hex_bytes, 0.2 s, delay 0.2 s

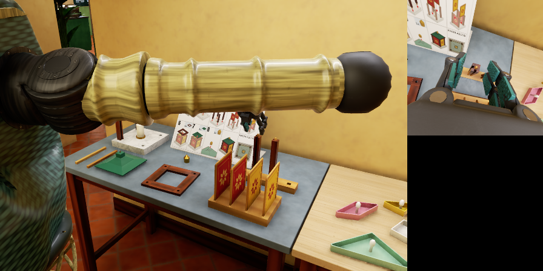R 196 473 1154, 30 80 53, 87 0 -49, 49. Base. Camera 718, 0 41 91, 100 0 0

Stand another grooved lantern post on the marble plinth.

7F580C808800800800912800800800
